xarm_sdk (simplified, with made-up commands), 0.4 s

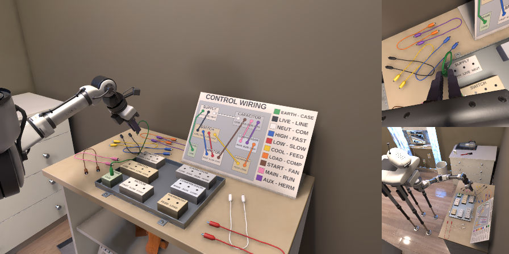R 821 248 151, 52 -8 -85, -17 -99 -1, 11. Base. Camera 126 -439 560, 78 49 -39, 53 -85 1
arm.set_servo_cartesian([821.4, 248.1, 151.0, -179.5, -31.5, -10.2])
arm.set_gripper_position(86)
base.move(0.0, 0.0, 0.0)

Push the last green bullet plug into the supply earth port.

arm.set_servo_cartesian([824.3, 222.6, 92.8, -179.8, -39.9, -0.7])
arm.set_gripper_position(2)
base.move(0.0, -0.1, 0.0)
